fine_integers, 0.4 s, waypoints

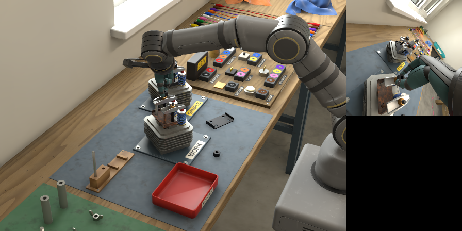R 562 -5 158, 0 0 -100, 14 -99 0, 6, tips 13 26 104, 13 51 105, 6 37 61. Base. Camera 9 1082 887, 36 -75 -55, -90 -44 2
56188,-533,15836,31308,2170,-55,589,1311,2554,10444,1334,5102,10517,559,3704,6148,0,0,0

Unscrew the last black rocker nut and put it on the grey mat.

56054,-413,15889,26857,16414,14,0,1420,4135,9873,1519,3675,9983,560,3707,5725,-2,-9,-3
